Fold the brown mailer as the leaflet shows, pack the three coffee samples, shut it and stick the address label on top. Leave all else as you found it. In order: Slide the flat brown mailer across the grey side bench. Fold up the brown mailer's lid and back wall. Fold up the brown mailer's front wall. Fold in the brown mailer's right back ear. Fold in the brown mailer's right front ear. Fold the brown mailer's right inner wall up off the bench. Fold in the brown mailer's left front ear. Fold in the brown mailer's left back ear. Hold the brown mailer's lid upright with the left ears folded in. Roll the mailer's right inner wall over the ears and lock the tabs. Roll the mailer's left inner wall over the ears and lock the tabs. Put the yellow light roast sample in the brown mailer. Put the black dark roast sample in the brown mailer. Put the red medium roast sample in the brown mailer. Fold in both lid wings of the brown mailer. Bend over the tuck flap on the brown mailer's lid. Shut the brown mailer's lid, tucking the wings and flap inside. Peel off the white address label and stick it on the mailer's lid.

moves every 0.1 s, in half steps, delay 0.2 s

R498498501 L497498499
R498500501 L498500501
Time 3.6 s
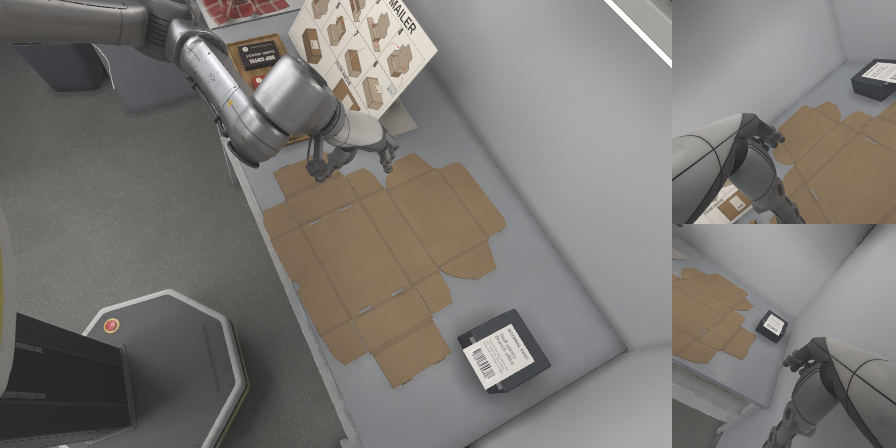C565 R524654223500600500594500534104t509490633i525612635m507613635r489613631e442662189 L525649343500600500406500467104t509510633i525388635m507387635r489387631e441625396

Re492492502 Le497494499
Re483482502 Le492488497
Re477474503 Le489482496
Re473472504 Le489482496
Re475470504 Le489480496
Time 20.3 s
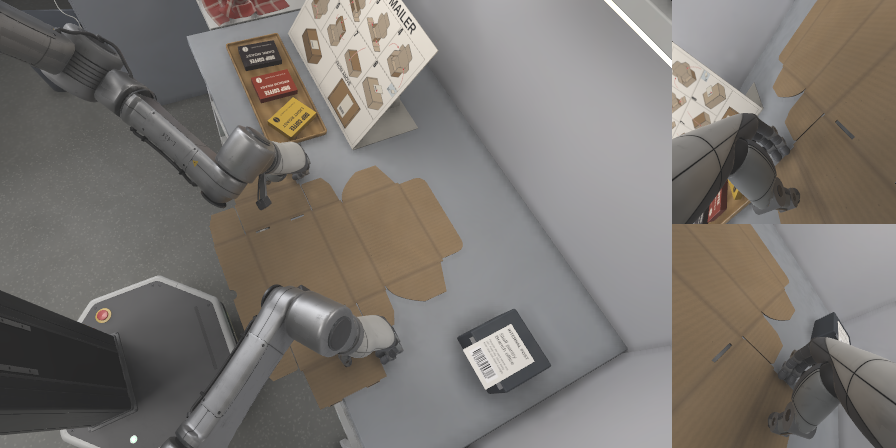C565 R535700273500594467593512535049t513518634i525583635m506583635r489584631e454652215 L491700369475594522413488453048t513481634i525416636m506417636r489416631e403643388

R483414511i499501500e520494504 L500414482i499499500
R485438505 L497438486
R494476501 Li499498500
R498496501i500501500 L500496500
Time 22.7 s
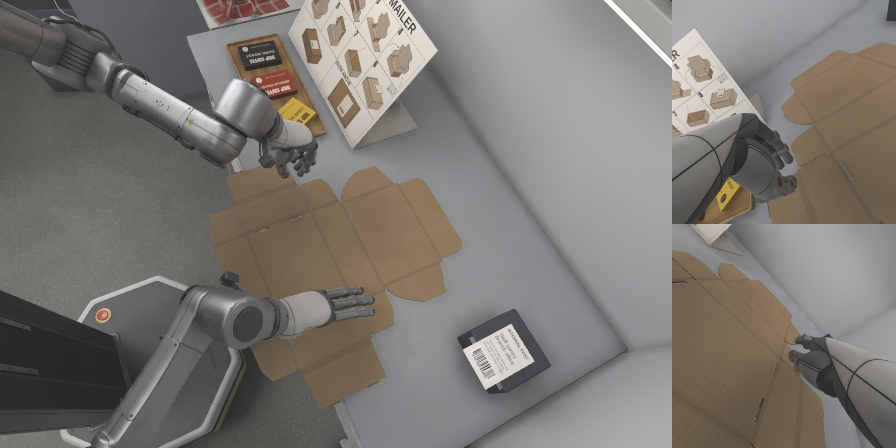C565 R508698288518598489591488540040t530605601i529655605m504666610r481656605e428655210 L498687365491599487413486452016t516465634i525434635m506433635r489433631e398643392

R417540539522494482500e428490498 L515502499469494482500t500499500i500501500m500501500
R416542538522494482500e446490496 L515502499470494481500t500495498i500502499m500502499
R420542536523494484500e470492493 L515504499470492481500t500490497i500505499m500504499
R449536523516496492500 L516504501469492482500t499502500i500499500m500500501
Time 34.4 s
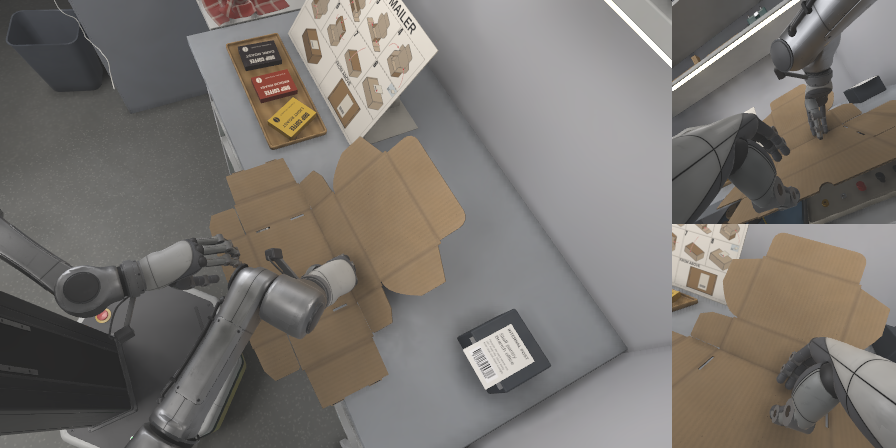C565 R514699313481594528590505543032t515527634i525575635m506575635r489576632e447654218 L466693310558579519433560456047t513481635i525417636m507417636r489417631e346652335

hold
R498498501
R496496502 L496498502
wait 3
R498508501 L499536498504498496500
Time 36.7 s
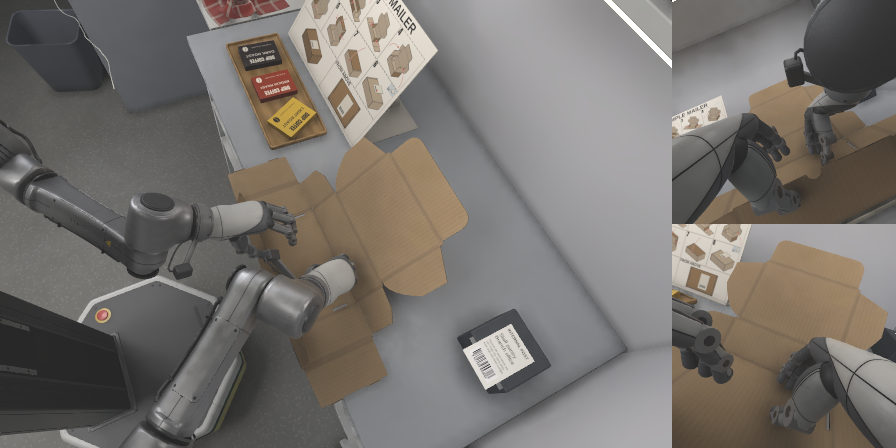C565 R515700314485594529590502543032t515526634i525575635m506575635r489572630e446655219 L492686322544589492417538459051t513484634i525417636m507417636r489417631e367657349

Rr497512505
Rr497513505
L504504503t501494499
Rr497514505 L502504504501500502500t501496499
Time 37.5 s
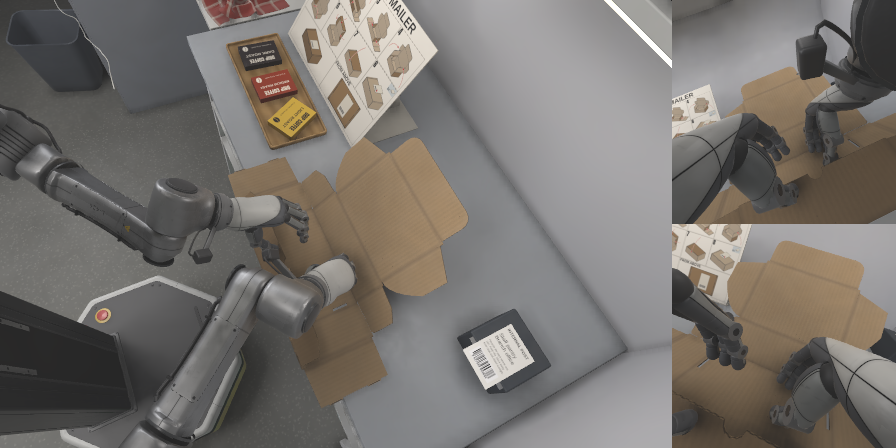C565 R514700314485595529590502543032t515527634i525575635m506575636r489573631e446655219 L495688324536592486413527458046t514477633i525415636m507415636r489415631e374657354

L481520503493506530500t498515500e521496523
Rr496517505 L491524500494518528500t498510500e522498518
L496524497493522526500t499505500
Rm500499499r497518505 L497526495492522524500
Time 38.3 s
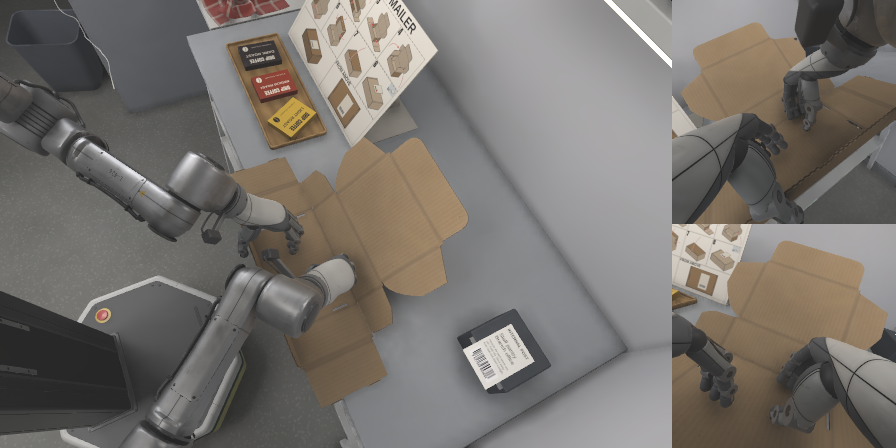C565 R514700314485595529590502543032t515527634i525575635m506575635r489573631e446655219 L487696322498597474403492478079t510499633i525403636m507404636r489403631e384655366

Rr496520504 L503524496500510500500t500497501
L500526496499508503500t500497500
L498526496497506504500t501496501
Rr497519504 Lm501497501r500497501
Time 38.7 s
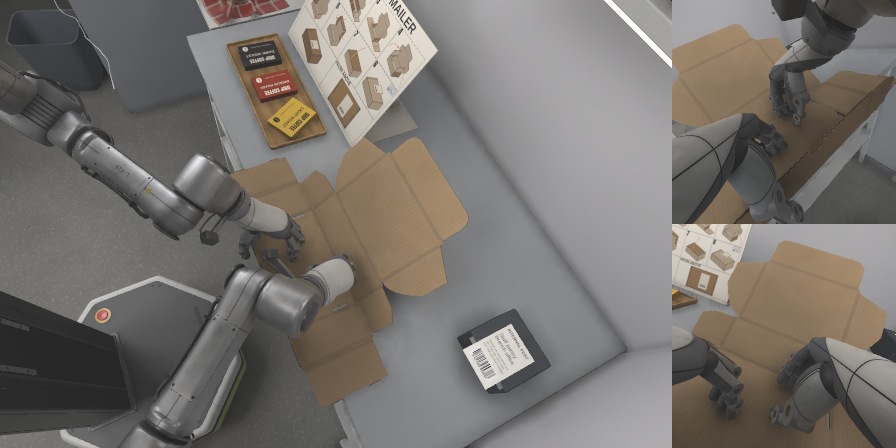C565 R514700314485595528590502543032t515527634i525575635m506575635r488575631e446655219 L487700322496597476401493489076t511497634i525403636m506406634r489405630e386653370

hold
L500524496t500498500m501496502
R500524496500502509500t500498500i500502500m500502500r497521504 Lr500496502
R504496485492510506500t499495500i500505500m500506500r497525503 Lm501495502
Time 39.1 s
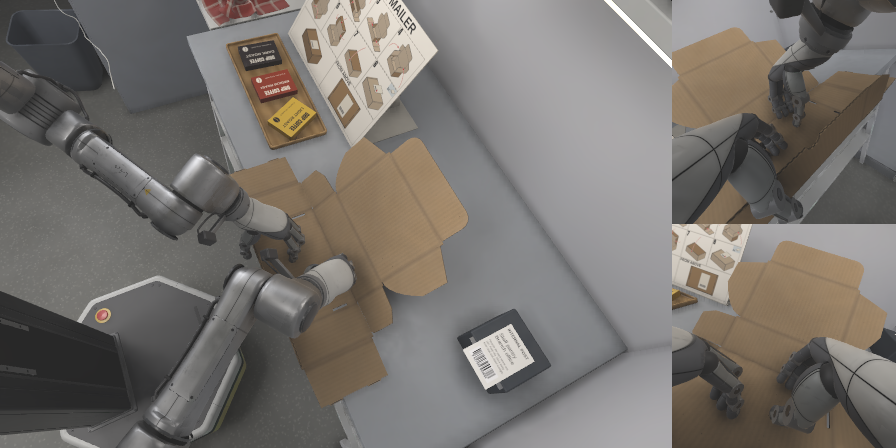C565 R514700314485595528590502543032t515526634i525575635m506575635r488575631e445655219 L487700322497597477401495490074t511494634i525403636m506406634r489405630e385654370

R513468467483518502500t499492500i500507500m500508500r497528502 Lr499495502
R528460448483518502500r498515499 Lm501493502r499494501
R537468430484514504500r502493499 Lt500500499r499492501
R542482419484512504500r503485500e529486465 Lt500501500m500492502r499491501
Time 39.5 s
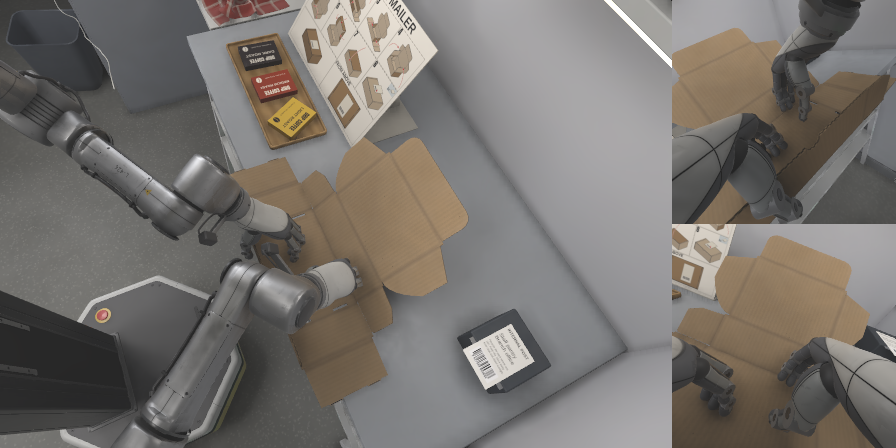C565 R516694307487597521594505533046t513520634i525582635m506583635r486602633e445655219 L488700322498597477401495490072t511493634i525403636m507407635r489407631e385654370

R545488415486512503500r503485499 Lm500491502r499490501
R548492413487510504500r501491498
R550494417485510505500 Lm500490501r500489501
R556502438487508504500 Lr500489501
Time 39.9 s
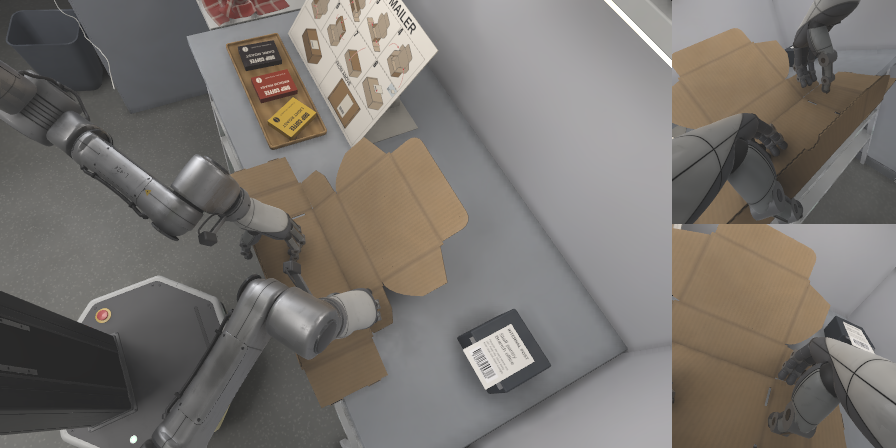C565 R524692291487598513596510524048t513518634i525582635m506583635r489586632e449653214 L488700322498597477401495490074t511495634i525403636m506406635r488407631e385654370

R568514462491506504500 Lm501489501r500488500
R580528485494502505500 Lr500488500
R578534508498500505500 L498526496496502509500t500499500
R535518538 Lr500489500
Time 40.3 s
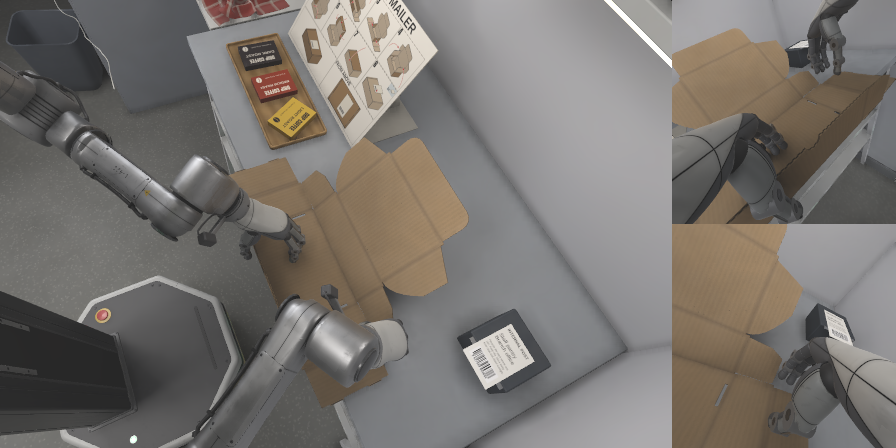C565 R538693278483598505597516518048t513518634i525582635m506583635r489584631e457650210 L487700321498597477401495490075t511495634i525403636m507403635r489404631e385654370

R484498557 Lm500492502
R454478537504498496500e476510501 Lr499489500
R441466503509494496500 L495524498m499492502
R440466492515490495500 Lm499493502r499489500
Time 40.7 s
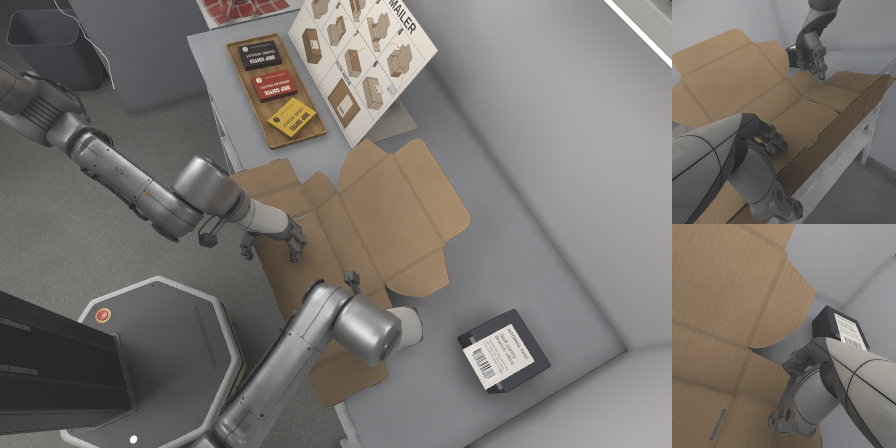C565 R542696287481598506597517519049t513518634i525583635m506583635r489584631e464649218 L488700321498597477401496490075t511494634i525403636m507402635r489403631e385654370

R438470502520486495500
R441480521518486496500 Lr499493500
R448490539518488496500i501498500 Lm500494502r499495500
R462504553518488496500 Lr499496500
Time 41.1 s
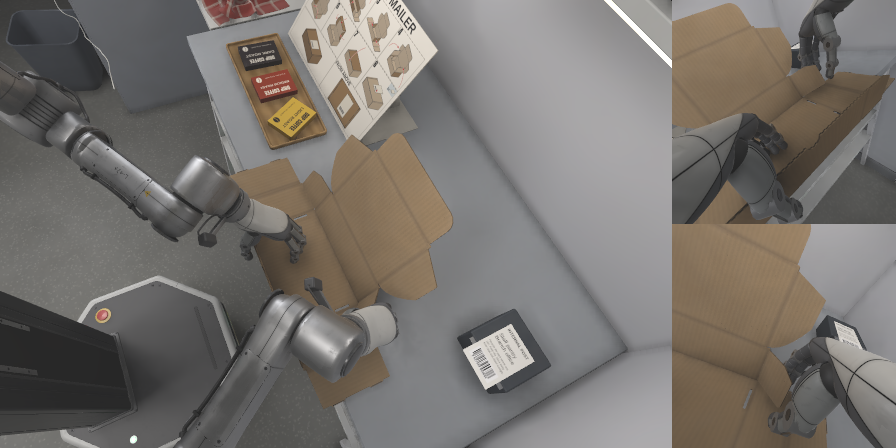C565 R529688287485598515596510528049t513518634i524584635m506583635r489584631e454651210 L488700321498597477401496490075t511494634i525403636m506402635r489399631e385654370

R473518558517486498500
R489530555517486498500 Lm500495502r499497500
R503538546517488498500i500500501 Lr499498501
R510532533 Lr498499501
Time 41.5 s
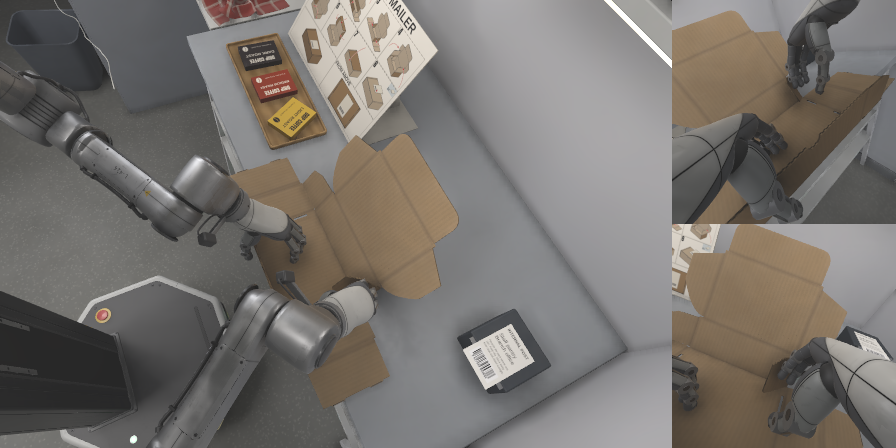C565 R521691300486595527592502539048t513518634i525582635m506583635r489584631e447653211 L488700321498597476401496490075t511494634i525403636m506402635r489399631e385654370

R508520516 Lm500495502r498500501
R490504480496506497500i500501500
R470492445490510494500 Lm500495502r498500500
R460484428486512494500 Lt500501500r498500500
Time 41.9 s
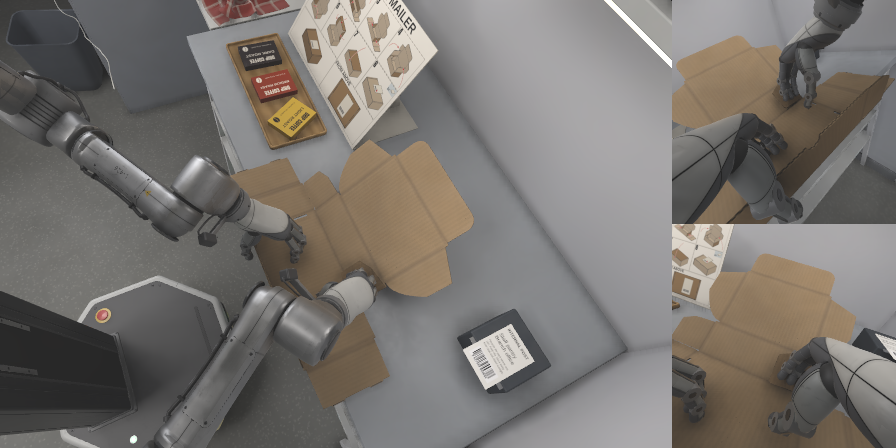C565 R522696304486594531591500541048t513518634i525582636m506583635r489584631e448653214 L488700321499597477401496490075t511494634i525403636m506403635r489400632e385654370

R462486428486514494500i500501499 Lr498501500
R477494431486514494500 Lr498502500
R495500433487514491500
R504504431486516489500e468494476 Lt500499500r499503501
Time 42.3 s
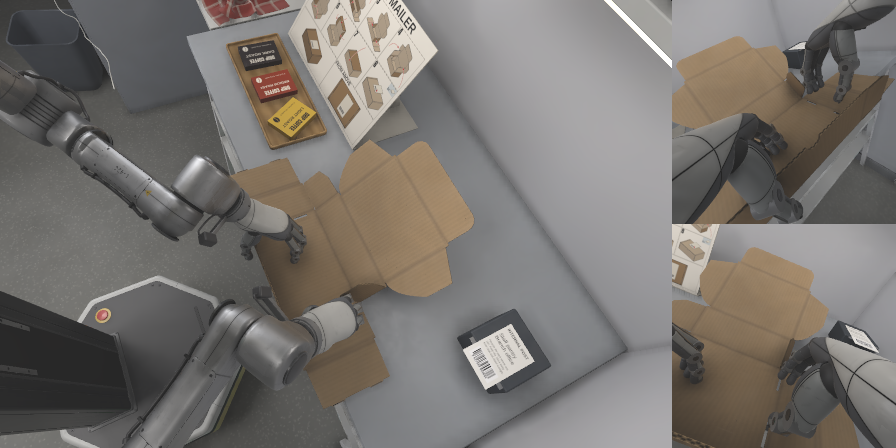C565 R515693287494597522595499531048t513518634i525583635m506583635r489584631e433653206 L488700321498597476401496490076t511495634i525403636m506403635r489400631e385654370

R504504431485516487500 Lr499503501
R499496422490514480500 Lr499504501
R491486415494510474500
R470486432497506481500 Lr499504501
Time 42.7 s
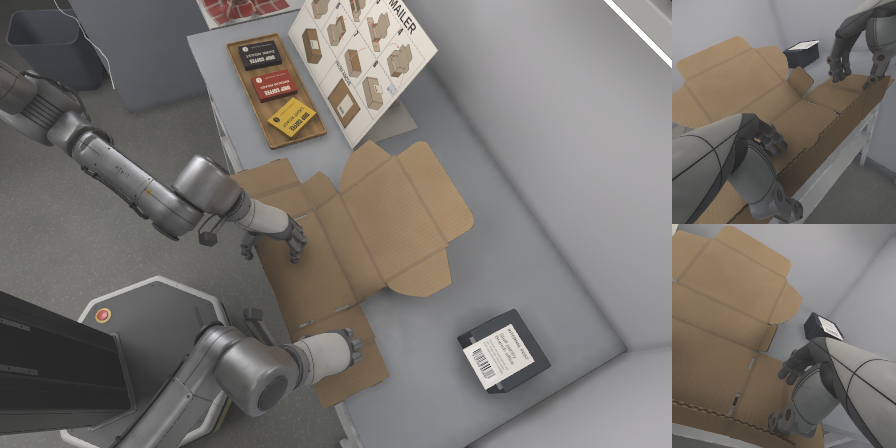C565 R516693274504599513597493521049t513518634i525583635m506583635r489584631e427652202 L488700321498597476401496490075t511495634i525403636m506404635r488401631e385654370

R454490467498502492500 Lr499505501
R458494519
R474498560 Lr499506500
R513502565504498504500e533520539
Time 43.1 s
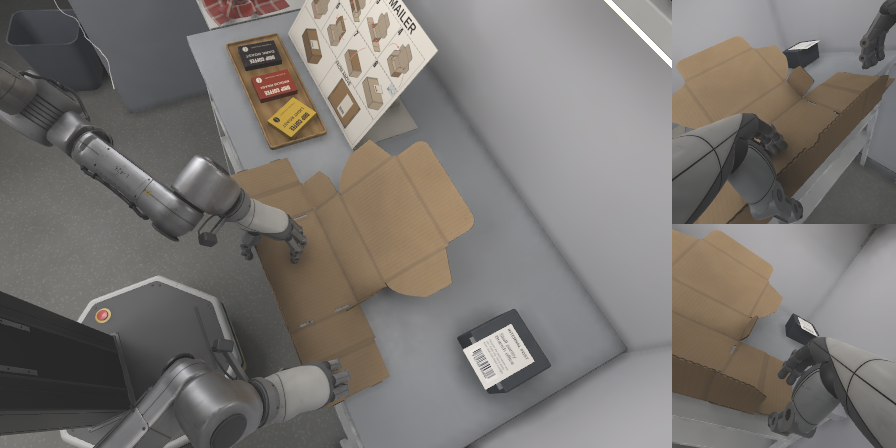C565 R508690264516598511597482518049t513518634i525583635m506583635r489584631e410649197 L488700321498597477401496490075t511495634i525403636m506403635r488400631e385654370

R548506552508494507500 Lr499507500
R557508547512490510500
R547510555515490513500t500501500 Lt500499501r500505501
R526510565515492513500 Lm500494502
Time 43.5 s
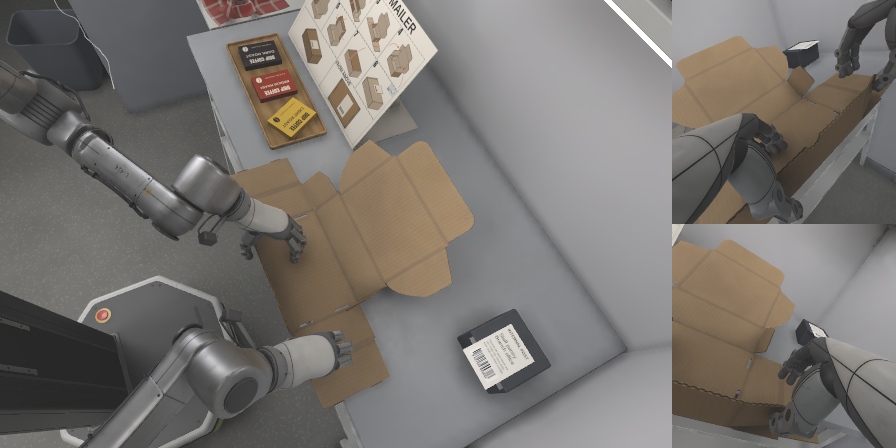C565 R513691276512598515597485520050t513517634i525583635m506583635r489584631e417652203 L488700321498597476401496490075t511495634i525403636m507403635r488403631e385654370

R505508569513492512500 Lt500501500
R482508567512492510500t500503499 Lm500497502r500503500
R466510557512492510500 Lt500496500i500502500m500501500r500504500
R461510538511494508500i500500501 Lt500490500i500505500m500503500r500505500
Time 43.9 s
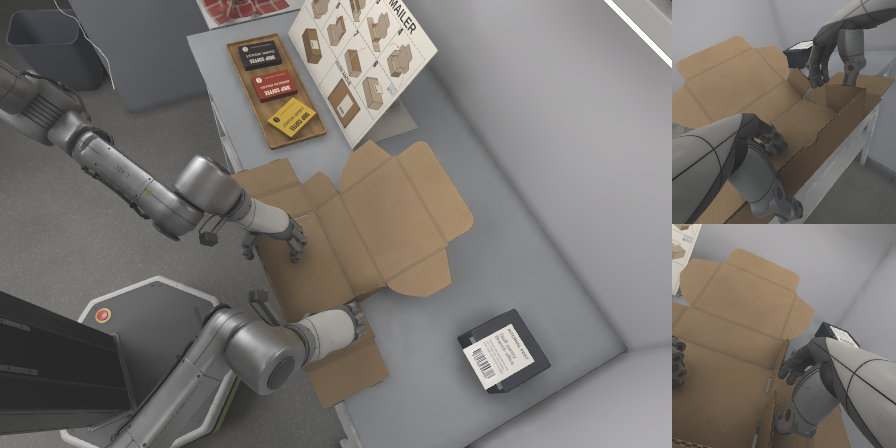C565 R517693290502597525596492526050t513517634i525583635m506583635r489584631e429654208 L488700321498597476401496490075t511495634i525403636m507404635r488404631e385654370

R461508520507496505500 Lt500490500i500505500
R463506512507498505500 Lt500493500i500504500m499505501r500505501
R464506509507498505500t500499501e484498490 Lt500497500m499506501r500508501
R476504505t500498501e491498491 Lt499500500m499505501
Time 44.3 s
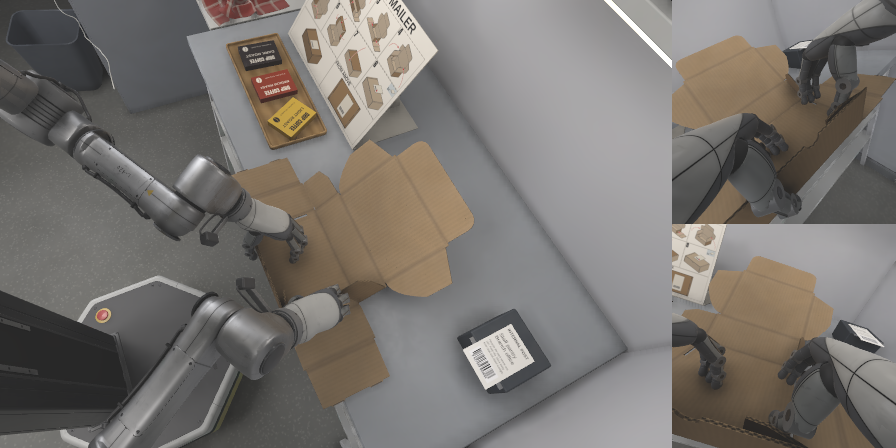C565 R508695298495594533596495529046t514521633i525583636m506583635r489584631e425655211 L488700321498597476401496491064t512487634i525409636m507405634r489405630e385654370

Rt499496501e495498498 Lt499501500i500499500
R496502502500500500500t499495500 Lm499502501
Rt499495500 Lt500501500
Rt499494500 Li500499500
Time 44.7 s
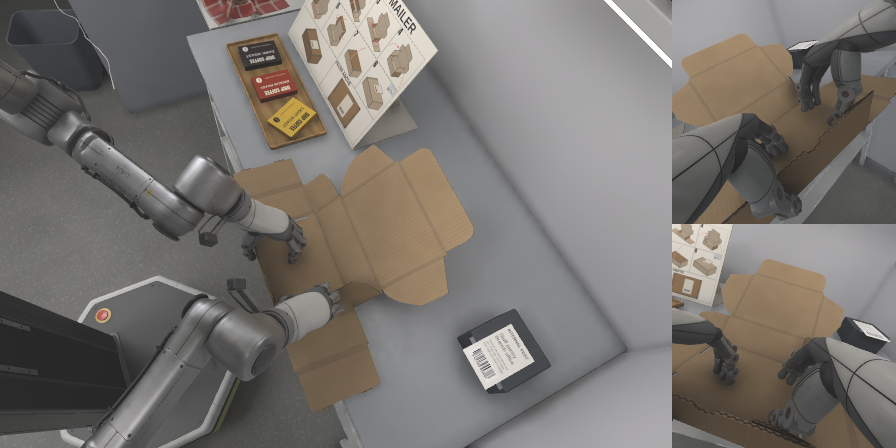C565 R505696299492594534595497530045t514522634i525583636m506583635r489584631e425654210 L488700321498597476400496491066t512490634i525409636m507408635r489406630e385654370

R497500499
R500490496499504498500 Li500499500
R505456488498512496500t499495500m500500501
R507426479497520495500t499495500 Lt500499501
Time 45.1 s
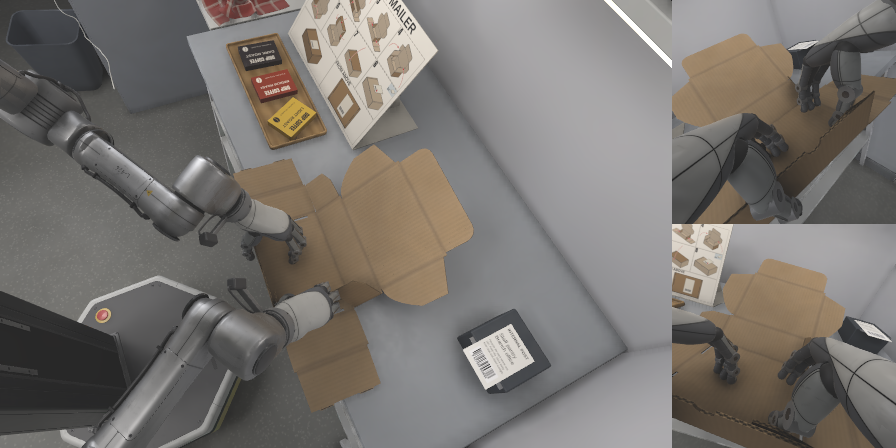C565 R505695298492594534595497530047t513520634i525583636m506583635r489584631e425654210 L488700321498597476400496491069t511493634i525408636m507408635r489407630e385654370

R501420475494526492500e478504518 Lt500499500
R492434466490530489500t500499500e479500502
R488462441490530485500t500501500e455492482
R487486417493528481500t500503500e427484474
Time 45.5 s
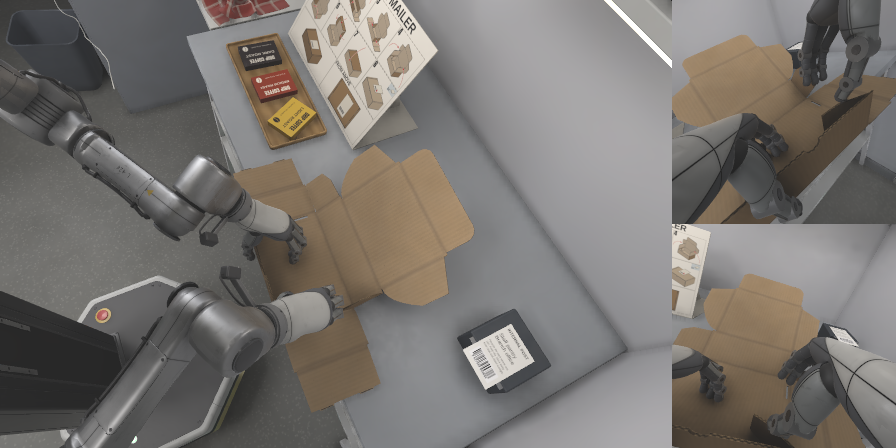C565 R506681294501595532599493515052t513515634i525583636m506583636r489584631e421655212 L488700321498597476400496491068t512492634i525408636m507409634r489407630e385654370

R487496408495528480500e414480476 Li500499500m499500501
R487498408495530480500e416476479
R489500411493528481500e428472473
R494508416493528481500e446472469
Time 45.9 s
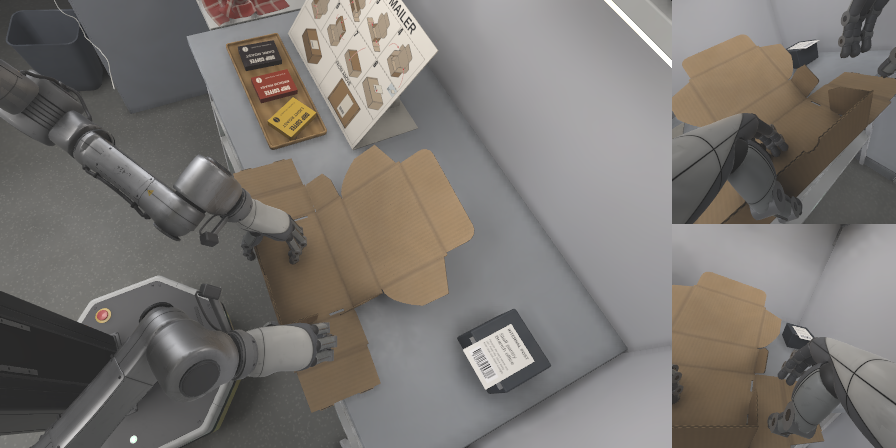C565 R504678276520595525598481494049t513518634i525583636m506583636r489584631e408652208 L488700321498597476400496491068t512492634i525407636m507409634r489407630e386654370

R504528431493526477500e454480485
R512544443491522473500e472488489
R512550449491520473500e487494491
R514550448491520473500e491498500
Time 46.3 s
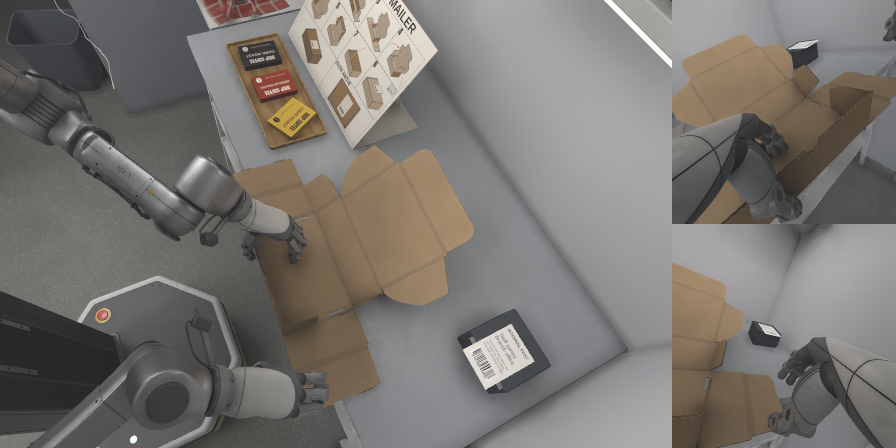C565 R504682260538591515591466477049t513518634i525583636m506583636r489584631e395647203 L488700321498597476400496491068t512492634i525407636m507408634r489407630e386653370

R513552451492520475500e497502508
R512556456492520475500e511506508
R508566471490520476500e536514504
R513566489489516479500e558520504
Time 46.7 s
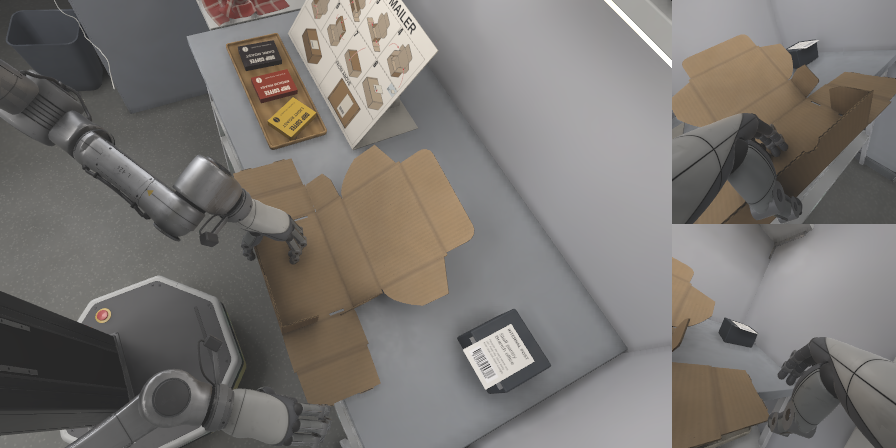C565 R508692248557582502578447466049t513518634i525583636m506583636r489584631e393646203 L488700321498597476400496491068t512492634i525407636m507408634r489407630e386654370

R538536510494508487500e564524517
R555498521500504500500e547520526
R538456519505504511500e515508513
R513428513511502517500e496498496
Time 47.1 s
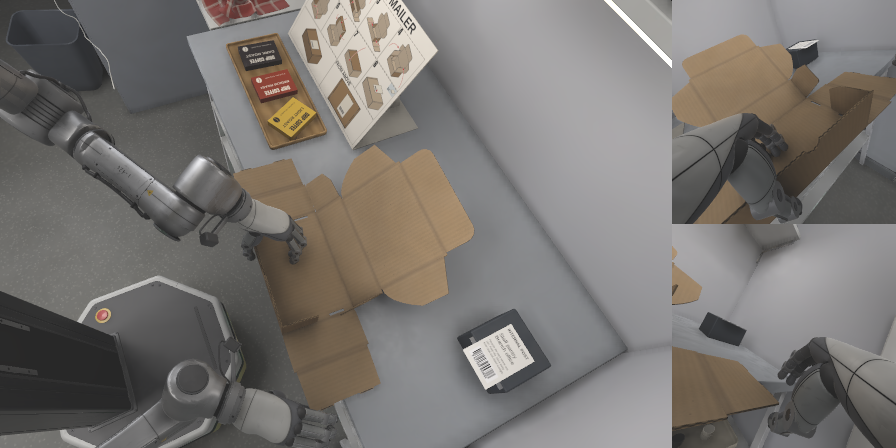C565 R515702247567574492567435463049t513518634i525583636m506583636r489584631e404650204 L488700321498597477401496491068t512492634i525407636m507409634r489407630e386653370

R502418517512500519500m500500499e487498502
R500416522512498519500t501503499e493502508
R499418530512498519500e514502497
R496424540513494516500t501505499e524504499
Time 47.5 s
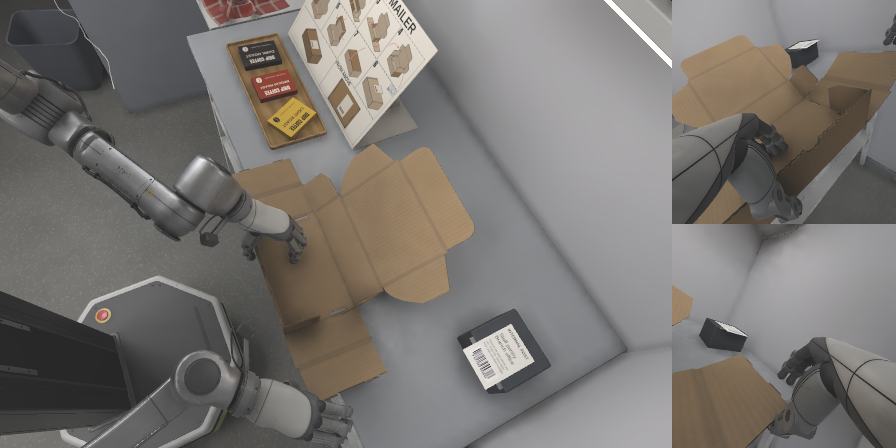C565 R518688250557582497574447458051t513516634i525583636m506583635r489584631e405651206 L488700321498597477401496491069t512492634i525407636m507408634r489407630e386654370

R491438549516490514500t501505500e514506511
R485446559518488513500e510510520
R482454567517486512500e514510524 Lr500506501
R484464571515486513500t501504500e533510513
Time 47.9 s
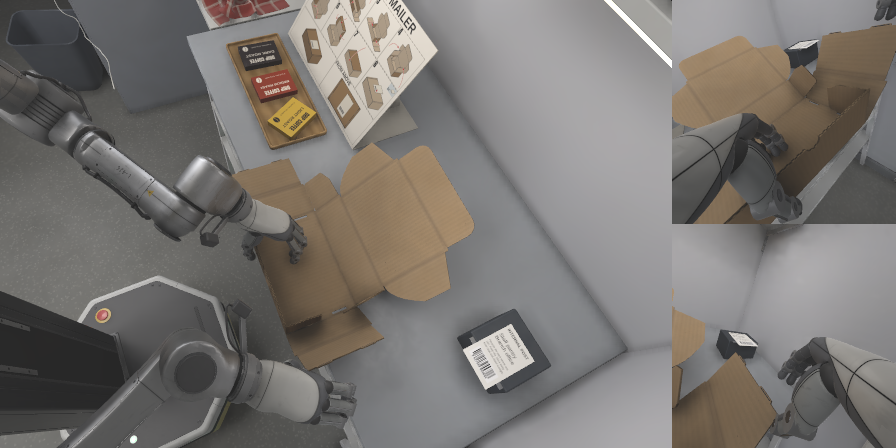C565 R516674260547588509582461458050t513517634i525583636m506583635r489584631e408651206 L489700321498597477401496491069t512492634i525407636m507408634r489407630e386653370

R485476568513488513500e545510509
R486488561510490515500e538510517
R487496554507494514500t500500501e537510520
R488502547505498515500t500499501e538508519
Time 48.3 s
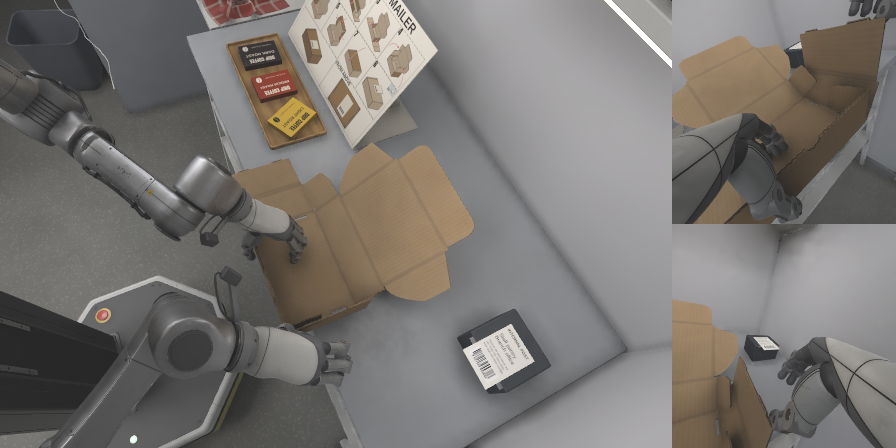C565 R512668275537590523589473462045t514522634i525583636m506583635r489584631e414653210 L489700321498597477401496491069t512492634i525407636m507408635r489407630e386654370

R487512542504498516500e534508523
R488518539504498516500t500498500e535508521
R491522536502500517500t500497500e538506517
R492526533499502516500t499496500e532504520
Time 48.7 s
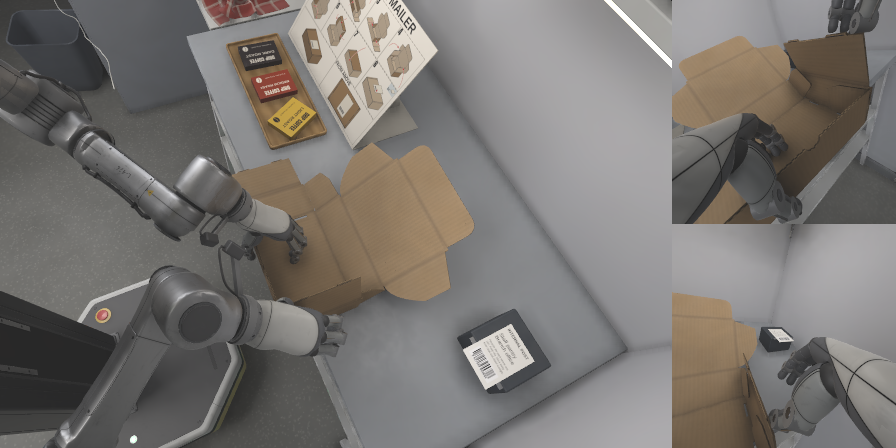C565 R509670286525593527592486463045t514522634i525583636m506583635r489584631e423656215 L489700321498597477401496491069t512492634i525407636m508407635r489407630e386654370

R493532530498502514500e528502520
R491520522499498507500t499496500e516502510
R493476504502496490500t499496500e502498486
R495436485505492475500t499495500e493492459
